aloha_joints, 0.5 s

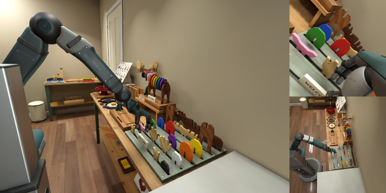R joints 92 26 114 3 -6, 50 -552 888, -7 0 -100, 5 -100 0, 24, tips 15 27 124, 24 66 125, 7 66 126. Torso joints 574. Base. Camera -554 -260 1254, 87 -42 -26, -43 -90 3
[1.609, 0.460, 1.987, 0.047, -0.109, 0.25, 0.015, 0.027, 0.124, 0.024, 0.066, 0.125, 0.007, 0.066, 0.126, 0.574, 0.000, 0.000, 0.000]

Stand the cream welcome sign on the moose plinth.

[1.605, 0.562, 1.991, -0.060, -0.106, 0.25, 0.015, 0.027, 0.124, 0.024, 0.067, 0.125, 0.007, 0.066, 0.126, 0.574, 0.000, 0.000, 0.000]
